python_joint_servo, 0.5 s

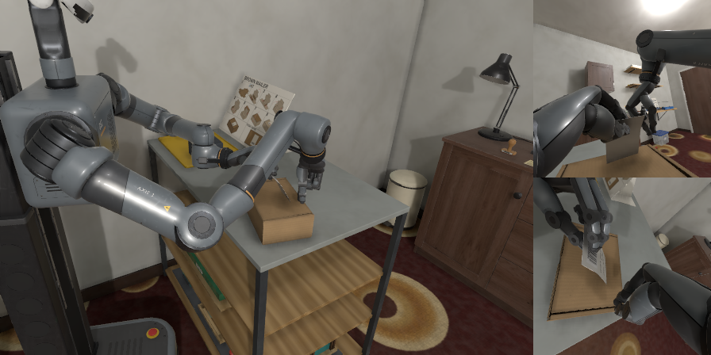R joints 50 26 -25 88 55 -99 -14, 621 -99 953, -14 -23 -96, 50 82 -27, 0, tips 15 37 123, 24 47 124, 6 44 69, -13 41 62. L joints 29 54 -46 130 156 40 -71, 548 -13 988, 59 -65 -48, -69 -9 -72, 0, tips 17 -41 124, 24 -55 124, 6 -55 124, -13 -41 62. Torso joints 620. Base. Camera 307 -894 1447, 23 86 -46, 97 -23 5
right.servo_j([0.881, 0.446, -0.442, 1.544, 0.957, -1.721, -0.252])
right.gripper.move(0.000)
right.move_thumb(0.015, 0.037, 0.123)
right.move_index(0.024, 0.047, 0.124)
right.move_middle(0.006, 0.044, 0.069)
right.move_ring(-0.013, 0.041, 0.062)
left.servo_j([0.513, 0.939, -0.797, 2.263, 2.721, 0.701, -1.236])
left.gripper.move(0.000)
left.move_thumb(0.017, -0.041, 0.124)
left.move_index(0.024, -0.055, 0.124)
left.move_middle(0.006, -0.055, 0.124)
left.move_ring(-0.013, -0.041, 0.062)
torso.move(0.620)
base.move(0.000, 0.000, 0.000)

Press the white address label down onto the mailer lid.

right.servo_j([0.881, 0.446, -0.442, 1.545, 0.957, -1.721, -0.251])
right.move_thumb(0.016, 0.041, 0.122)
right.move_index(0.024, 0.049, 0.124)
right.move_middle(0.006, 0.044, 0.068)
left.servo_j([0.584, 0.936, -0.811, 2.181, 2.769, 0.664, -1.249])
left.move_thumb(0.018, -0.043, 0.123)
left.move_index(0.024, -0.053, 0.123)
left.move_middle(0.006, -0.054, 0.124)
